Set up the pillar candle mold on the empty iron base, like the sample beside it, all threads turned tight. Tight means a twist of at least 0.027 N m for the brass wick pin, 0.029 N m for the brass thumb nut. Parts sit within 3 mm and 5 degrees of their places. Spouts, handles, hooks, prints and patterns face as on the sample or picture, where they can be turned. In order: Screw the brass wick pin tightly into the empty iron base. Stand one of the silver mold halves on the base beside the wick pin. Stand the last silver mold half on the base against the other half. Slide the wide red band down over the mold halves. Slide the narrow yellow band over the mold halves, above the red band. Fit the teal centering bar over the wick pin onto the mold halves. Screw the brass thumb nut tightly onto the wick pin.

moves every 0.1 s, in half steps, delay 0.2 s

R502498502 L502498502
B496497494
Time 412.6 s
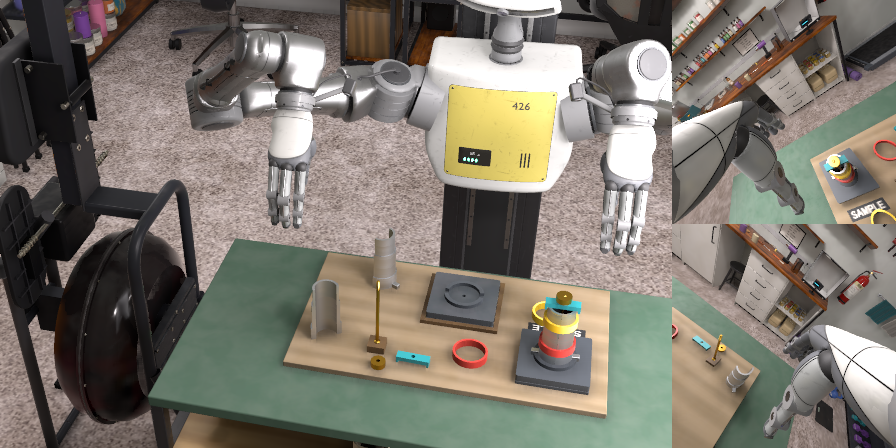C535 R486725592500600500483500401104t509490633i525612635m507613635r489613631e443721672 L605713557500600500517500599104t509510633i525388635m506387635r489387631e684702612

B486489480
B474480461
B463473446
B458469440
B460470442
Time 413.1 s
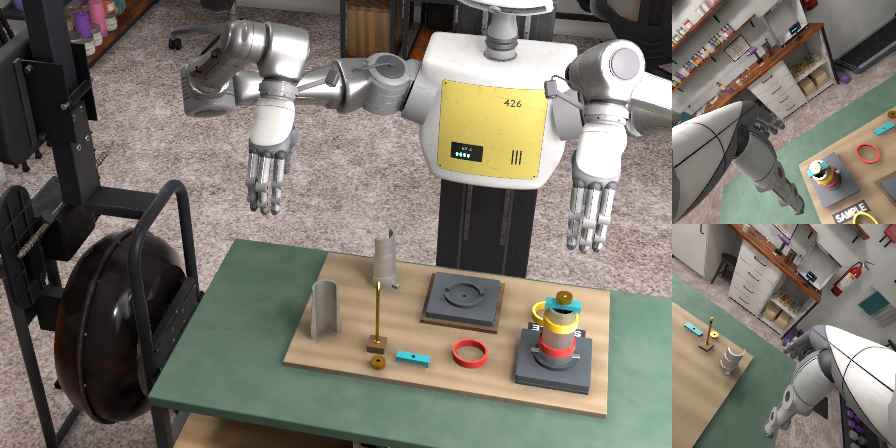C535 R469725612500600501473501404104t509490633i525612635m507613635r489613631e433721697 L584713566500600501527500596104t509510633i525388635m506387635r489387631e668702614

B468476452
B480485469
hold
hold
hold
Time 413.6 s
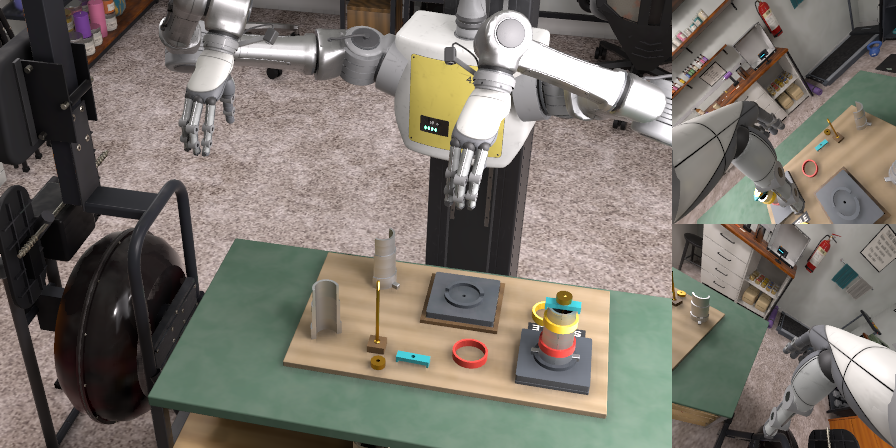C535 R446725648501600500460500408104t509490633i525612635m507613635r489613631e424721734 L554712585501600500540500592104t509510633i525388635m506387635r489387631e644702619

hold
hold
hold
R502498502
hold
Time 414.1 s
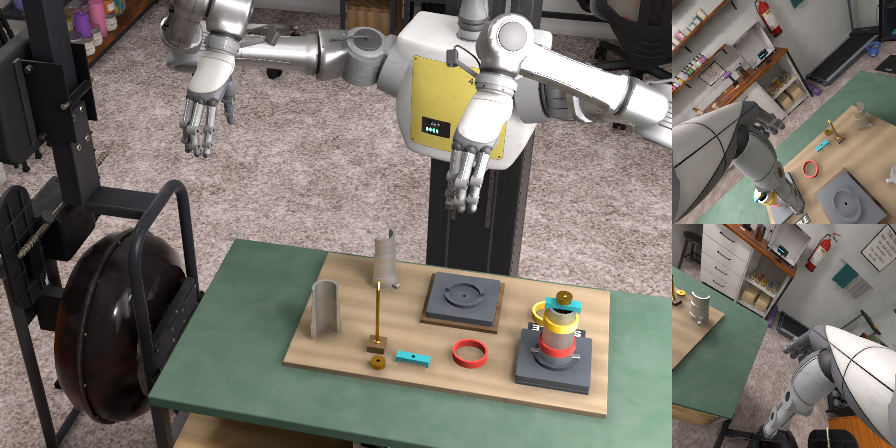C535 R447725647500600500460500408104t509490633i525612635m507613635r489613631e424721735 L554712585500600500540500592104t509510633i525388635m506387635r489387631e644702619

hold
hold
hold
Li499500500m500504500
Li497500500m499525496r499517501
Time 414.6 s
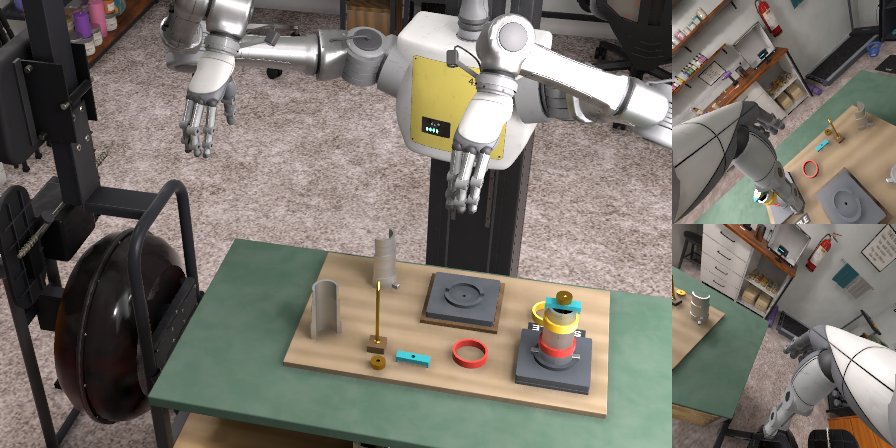C535 R447725647500600500460500408104t509490633i525612635m507613635r489613631e424721735 L554712584500600500540500592104t509510633i525388635m506387635r489387631e644702619

Li494500500m499554477r499546491
Li493500500m500555459r500565460
Lm501532455r501547444
Lm501511474r502518455
Lm501503490
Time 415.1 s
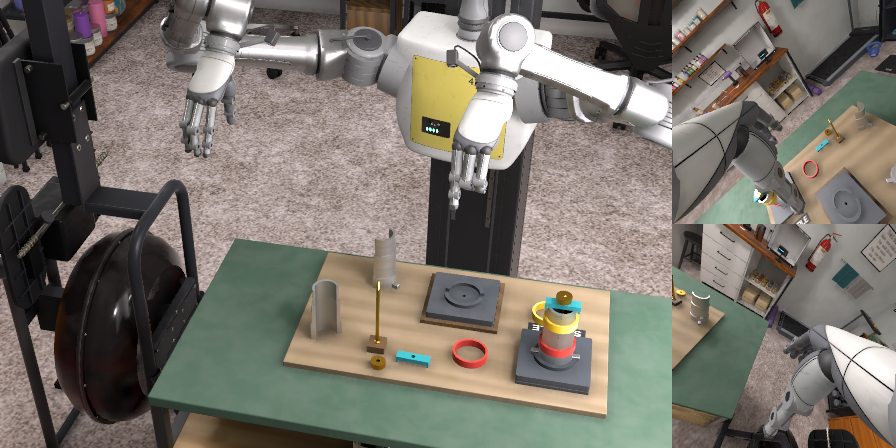C535 R447725647500600500460500408104t509490633i525612635m507613635r489613631e424721735 L554712584500600500540500592074t509510633i517388635m506450594r488455592e644702619

Lm500501494r500500494
Lt500497501i499501501r500500498
L500502500500498500500t501494501i500505501m500500497
L496506498500496502500t502491501i500508501
L492512497500492504500t502490500i500509500
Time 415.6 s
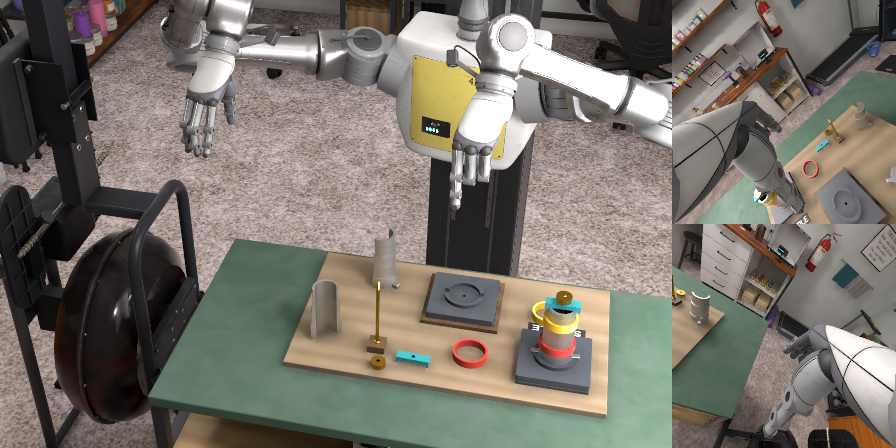C535 R447725647500600500460500408104t509490633i525612635m507613635r489613631e424721735 L554713584500600500539500592068t509507634i516392635m507453580r489457572e644702619

L487518493500486504500t502491500i500510500
L481528492498482504500t502491500i500510500
L473536489499478506500t502491500i500510500
L468540487499476508500t502490500i500510500
L468540485499474508500t502491500i500510500
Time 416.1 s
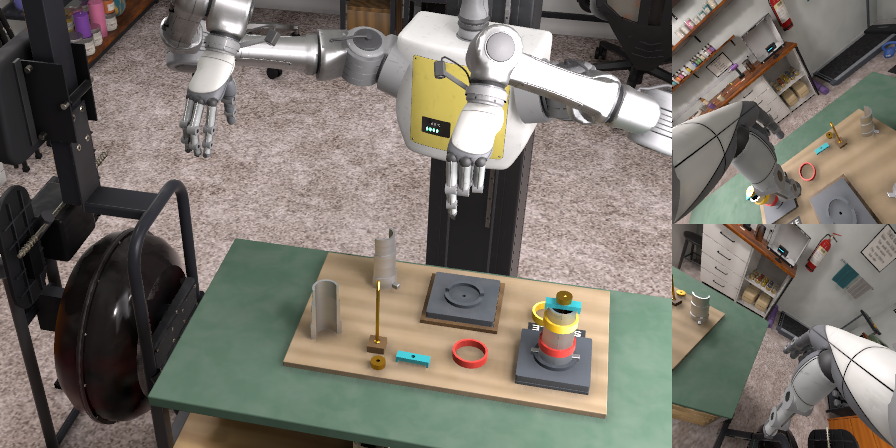C535 R447725647500600500460500408104t509490633i525612635m507613635r489613631e424721735 L549719582496600500527501596044t512491634i516408636m507453580r489457572e640705617

L470540487499474508500t502491500i500510500
L470540487497472508500t502492500i500511500
L470542487497472508500t501493500i500511500
L467542487497474508500t501492500i500511500
L468542487497474506500t502491500i500506500
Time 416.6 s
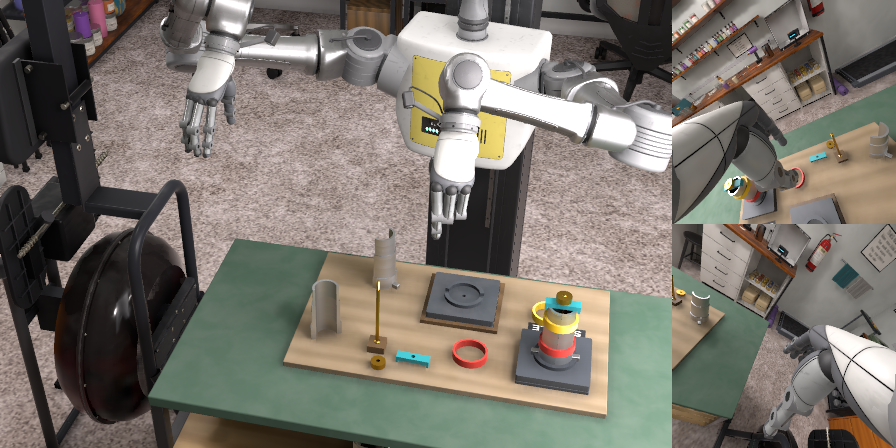C535 R447725647500600500460500408104t509490633i525612635m507613635r489613631e424721735 L540730577490599497503503600022t514478634i517425636m507453580r489457572e631710615

L470542487497474506500t502490500i500504499
L471544489497476506500t500495499i501509498m500500499r500500499e461518496
L473544489495478507500t500501500i500501500m499500500r500500499e461522496
L477544490494480505500t500499500m500500501r499500500e463528496
L481550492496482504500t500495499i500503499m501500500r499500500e467532495
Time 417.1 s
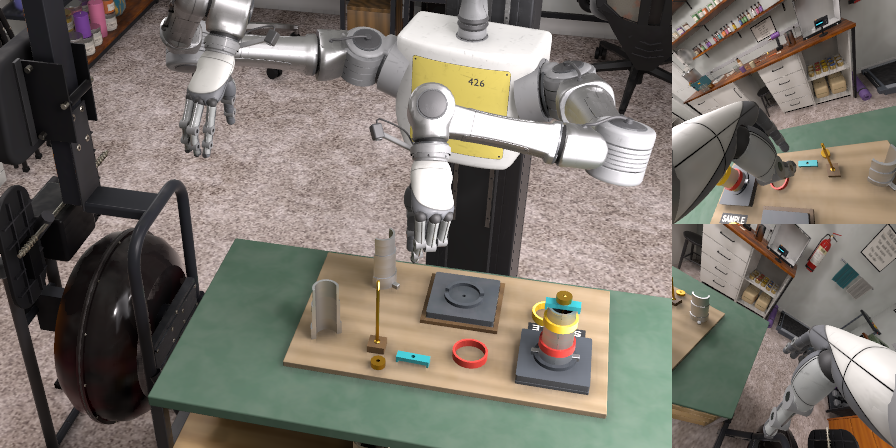C535 R447725647500600500460500408104t509490633i525612635m507613635r489613631e424721735 L532741574485598491481506598007t516468634i517436635m507453580r489457571e621715613

L487552493498488504500t501484496i502515495m500500497r500500497
L494552497498494502500t500500501i499498500m499500500r501500500
L498546500m500500501
L496538500t499507502r500500502
L494530497
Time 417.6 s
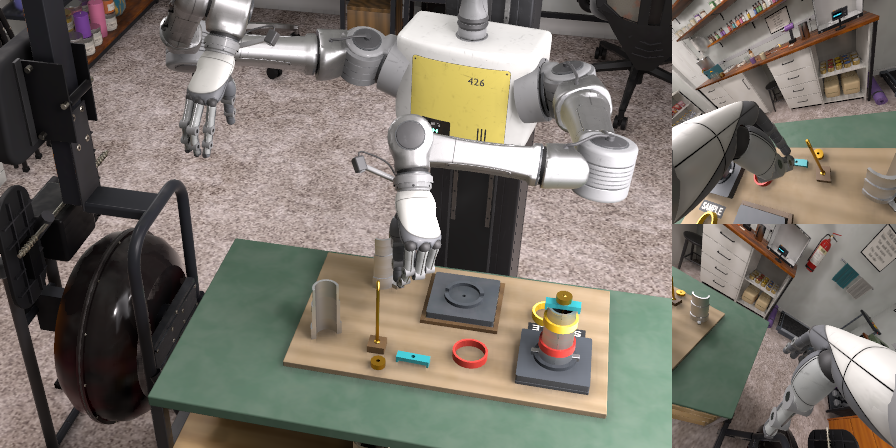C535 R447725647500600500460500408104t509490633i525612635m507613635r489613631e423721735 L528754572484598488471507595003t516464634i517436634m506453580r489457570e617723612

L487526495
L485524495
L485522495
L485520494
L483520494
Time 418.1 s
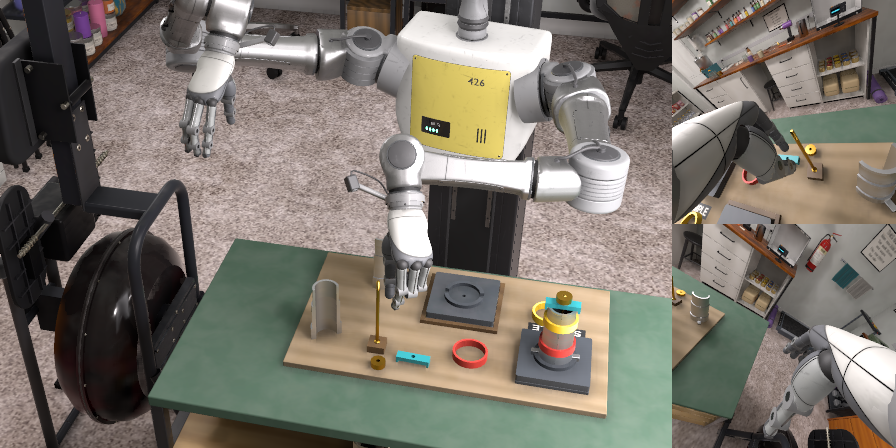C535 R447725647500600500460500408104t509490633i525612635m507613635r489613631e423721735 L524762570484598488471507596007t516466634i517433635m507453580r489457571e614727612

L483520494
L485518495e478508502
L488514497e486506501
L494510499e488504503
L498506498
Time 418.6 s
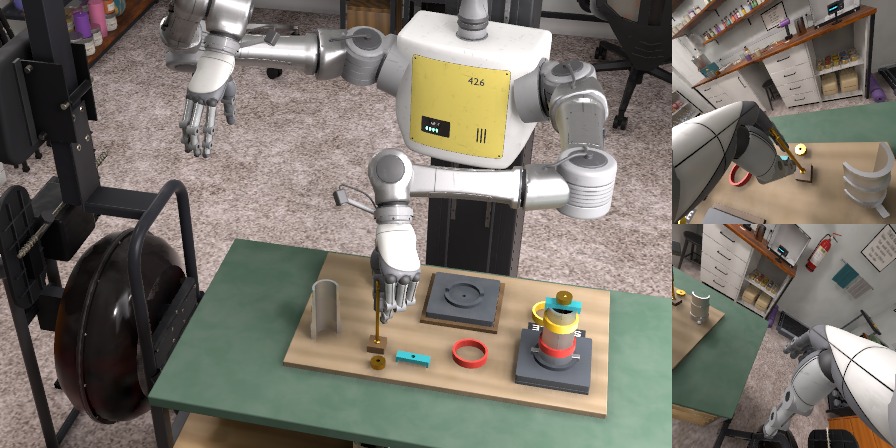C535 R447725647500600500460500408104t509490633i525612635m507613635r489613631e423720735 L520767569484598488471507596007t516466634i517433635m507453580r489457571e609730612

hold
hold
L504498504
hold
L504498504
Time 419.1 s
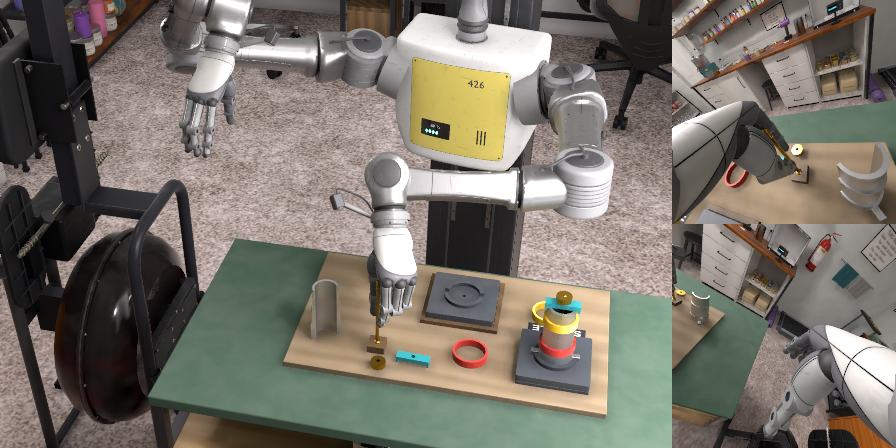C535 R447725647500600500460500408104t509490633i525612635m507613635r489613631e424721734 L519768568484598488471507596007t516466634i517433635m507453580r489457571e609730612

L504498504t500498500
Lt501495500i500503500
Lt501494500
Lt501495500i501504500
L502498502t501496500i501504500
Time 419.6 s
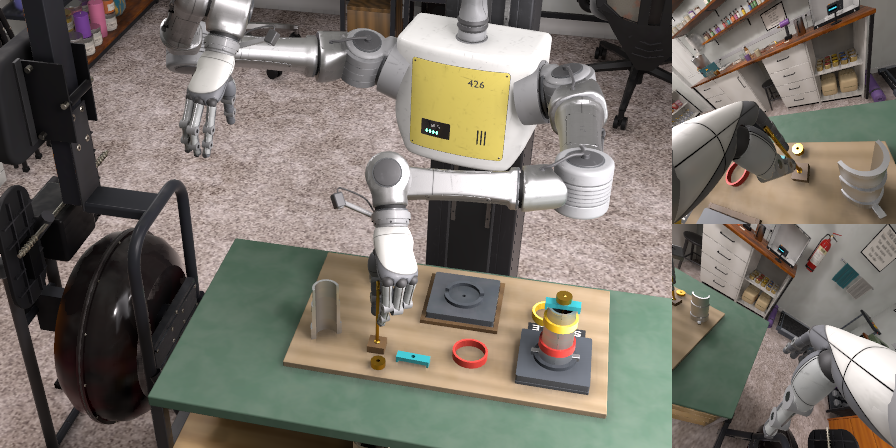C535 R447725647500600500460500408104t509490633i525612635m507613635r489613631e424721734 L519768569484598488471507596001t516462634i517435635m507453580r489457571e609730612

Lt501496500
Lt501496500i500504500
Lt500499500i500501500
Lt500495498i500505498m500500498r500500499
Lt500492497i501508497m500500496r500500497
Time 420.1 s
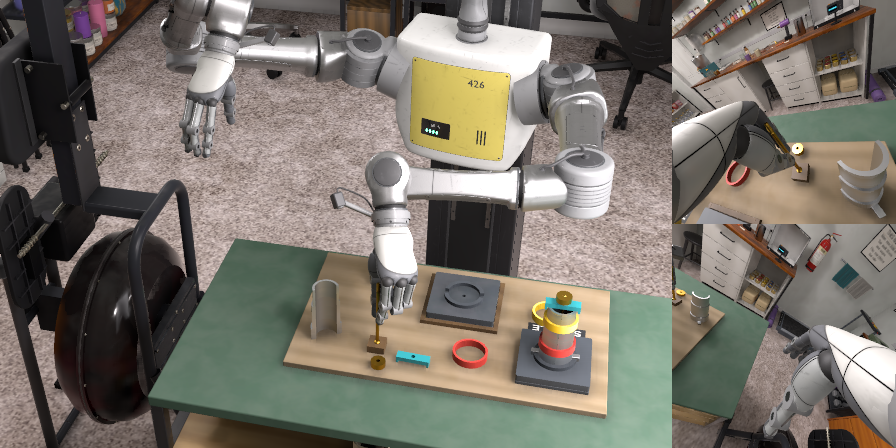C535 R447725647500600500460500408104t509490633i525612635m507613635r489613631e424721734 L519768569484598488471507596000t517458635i517438636m507453580r489457571e609730612

Lt500492497
L502494502t500491497i501508497m500500497r500500497
L504492502t500492497m500500497r500500497
L504492502500498502500t500495498i501505498m500500497r500500497
Lt500496499i501503499m500500497r500499497
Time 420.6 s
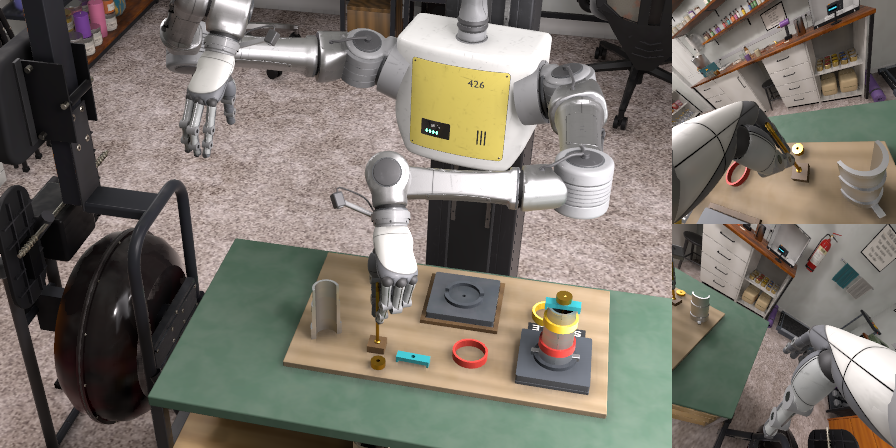C535 R447725647500600500460500408104t509490633i525612635m507613635r489613631e424721734 L519767569484598488471507596000t517457634i517440635m507453575r489457567e609730612

L502496502500500500500t500496499
Lt500496499
Lt500496499
L502488502
L504474502
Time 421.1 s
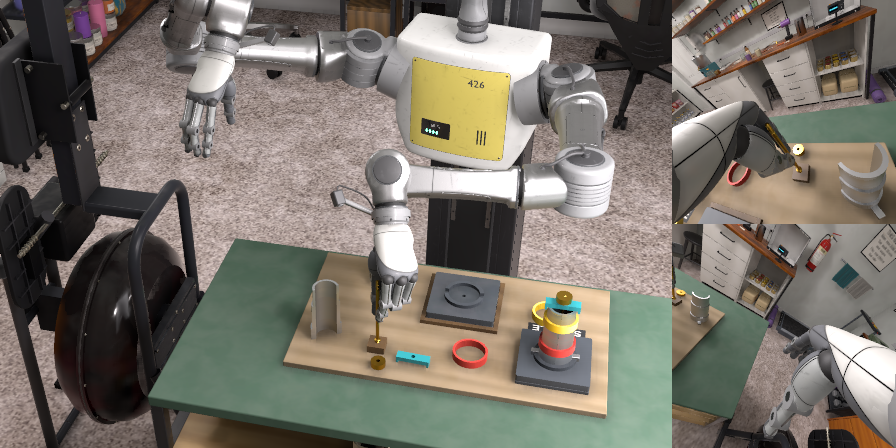C535 R447725647500600500460500408104t509490633i525612635m507613635r489613631e424721734 L519767569484598488471507595000t517458634i518439635m507452572r489456564e609730612

L515462510500490500500
L531458523500478500500m500500501r500500501
L553466541500462502500e510458503
L574480557500446502500t500495498i500504499e515438505
L589488565500436500500t500494498i500505499e519422510
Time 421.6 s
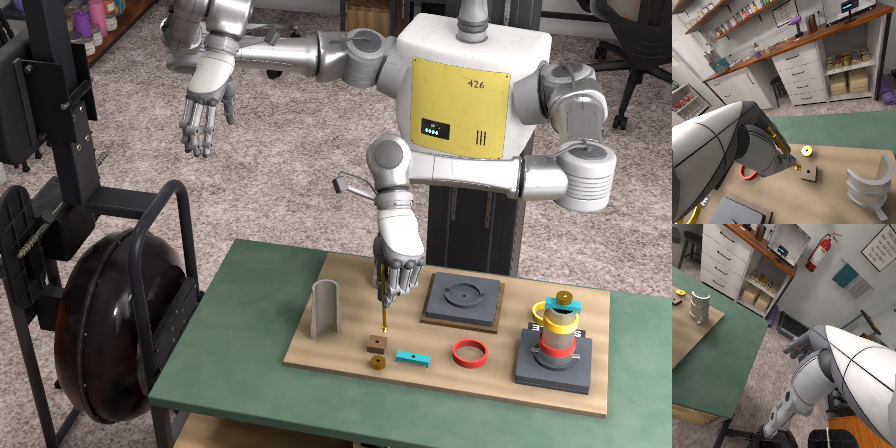C535 R447725647500600500460500408104t509490633i525612635m507613635r489613631e424721734 L525759573485598486457507590000t517458634i518439635m507452573r489456565e610724613

L591492567500432500500t500493498i500506498m500500499r500499499e514416517
L591492567502432498500t500493498i501508498m500500497r500499498e511404525
L588492567502434498500t500492497i501508497r500499497e506394534
L551504563503456494500t500492497m500500497e470358561
L526508541505474493500t500492497m500499498r500499498e435318607
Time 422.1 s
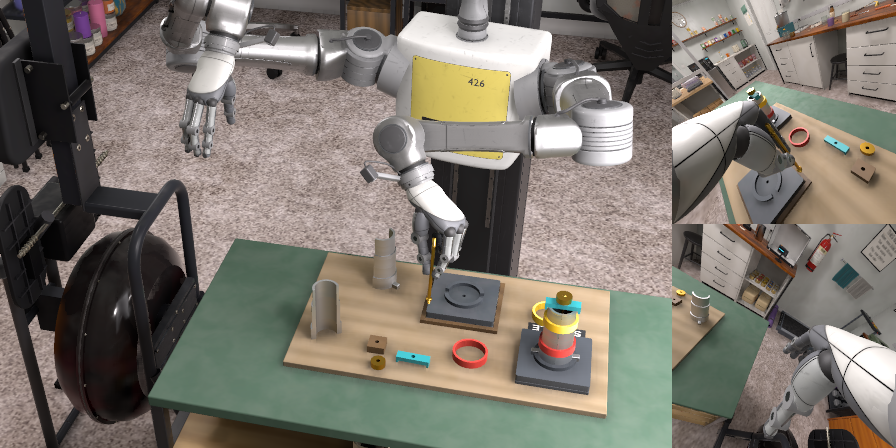C535 R447725647500600500460500408104t509490633i525612635m507613635r489613631e424721735 L547757589494597478415506553000t517457634i517440635m507452571r489454563e615701617

L530490513502480500500t500492498m500499498e431322628
L536480500498480504500t500492498e463390590
L533486505498484502500t500491498r500500499e482458540
L525502509502486500500t500493497i501506498e480482524
L519502510502488498500t500494498i501505499e471478533
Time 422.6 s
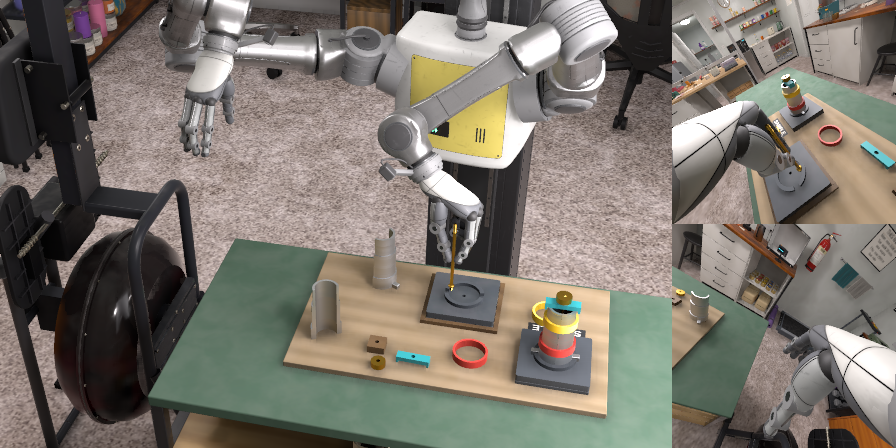C535 R447725647500600500460500408104t509490633i525612635m507613635r489613631e424721734 L554757595498597478407506536000t517457634i517440635m507451568r489454561e605668639

L516498514500488498500t500495498m500501501r500501502e466472540
L516498516498488500500t500494498i501506498m500501502e466474540
L518500514500488500500t500493498i501507498e468478538
L517510508500490500500t500492497i501507497e467488528
L513522505t500492497i501508497m500499499r500499499e462498522
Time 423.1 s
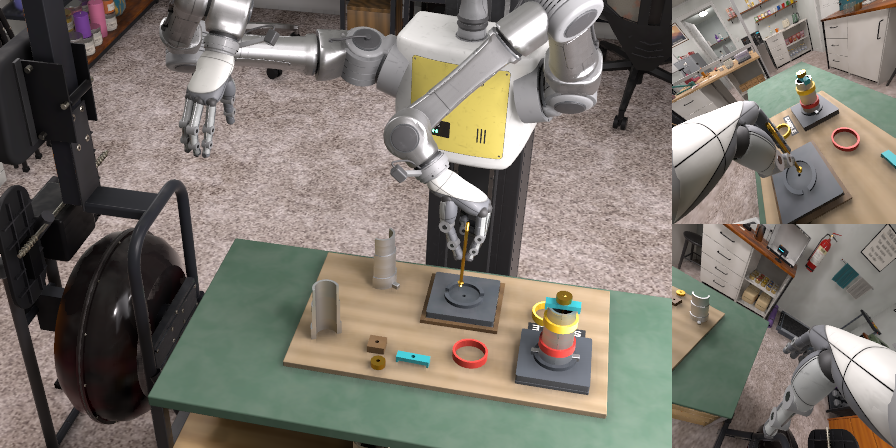C535 R447725647500600500460500408104t509490633i525612635m507613635r489613631e424721735 L558757598501598478403506525000t517457634i518440635m507452570r489455562e598661649

L506526503t500494498i501505498e465504514
L504520504t499495499i500504499m499500500r500500501e471506509
L502510502t499496499i500503499m500501502e480506502
Lt499496499r500501502
Lt499496499m500501502r500501502
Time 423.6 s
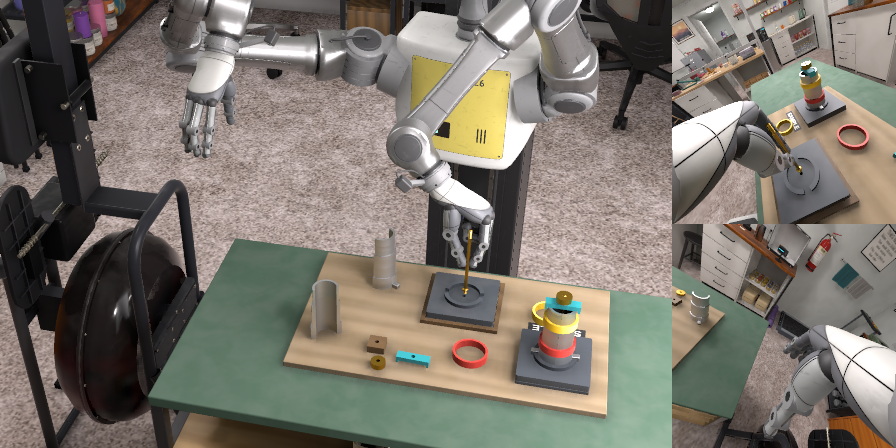C535 R447725647500600500460500408104t509490633i525612635m507613635r489613631e424721734 L559763598501597478403507523000t517458634i517439635m507452570r489454563e591660654

Lt499496499i501504499m500500502
Lt499496499
L502498502500498500500t499496499r500500501
Lt499496499
L500502504500500500500t499496499
